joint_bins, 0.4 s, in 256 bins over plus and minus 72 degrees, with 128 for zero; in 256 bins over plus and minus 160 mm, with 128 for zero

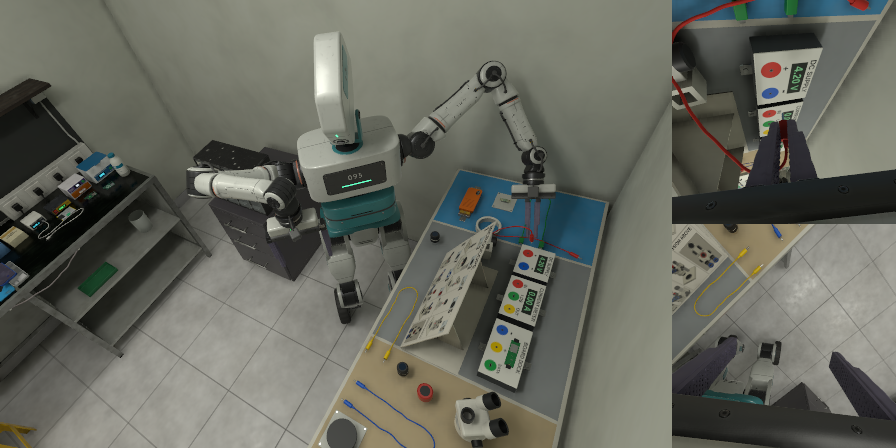R joints 141 41 -111 100 -51 98 -125, 394 -197 378, 0 0 -100, 0 -100 0, 128. L joints 33 124 -78 111 8 26 63, 347 535 152, 69 -23 -69, 46 87 16, 11. Torso joints 354. Base. Camera 1062 -59 1229, -67 -3 -74, 15 97 -18

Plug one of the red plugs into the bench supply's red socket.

128 128 128 128 128 128 128 255 135 116 113 119 140 126 128 0 128 128 128 128
